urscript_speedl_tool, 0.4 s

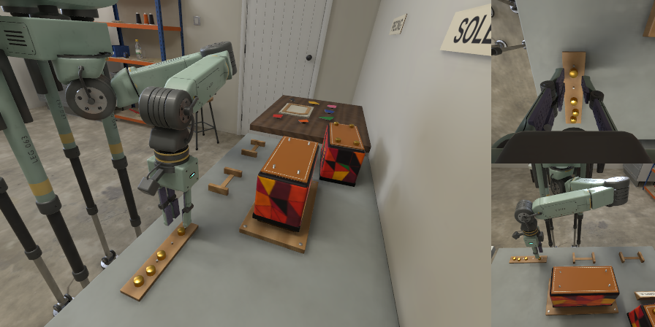R -129 367 393, 0 100 -1, 93 0 -36, 28. Base. Camera 1209, 3 49 87, 100 -6 0

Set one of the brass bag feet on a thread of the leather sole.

speedl(in_tool([0.000, 0.002, 0.033, 0.00, 0.00, 0.00]), a=5)
rq_move(196)
set_base([0.000, 0.000, 0.000])
